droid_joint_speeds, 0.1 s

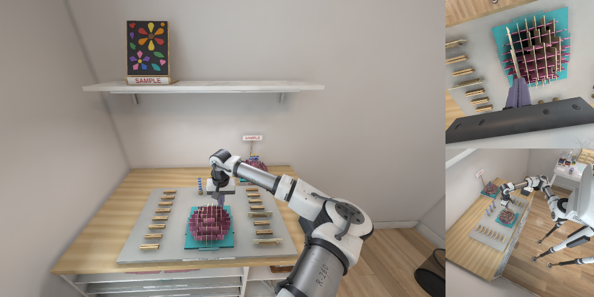R joints 57 92 -86 111 -86 93 -126, 706 -12 134, 0 0 -100, 0 100 0, 0. Torso joints 677. Base. Camera 261 -3 655, 87 -3 -49, -4 -100 0

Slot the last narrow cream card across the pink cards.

[0.01, -0.28, -0.23, 0.05, -0.35, -0.12, 0.02, 1.00, 0.065, 0.000, 0.000, 0.00]
